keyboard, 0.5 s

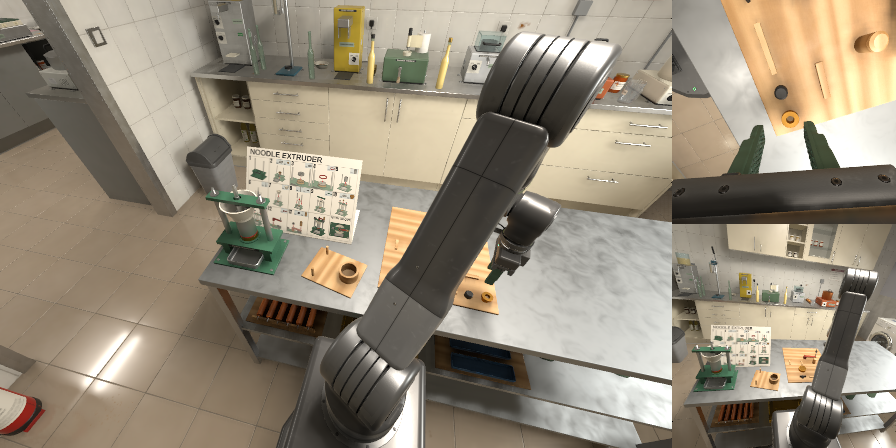R 425 624 433, -1 100 1, 49 0 87, 42. Base. Head 13 45. Camera 762, 0 71 71, 100 0 0

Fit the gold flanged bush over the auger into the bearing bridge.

> d25 f57 s8 e1
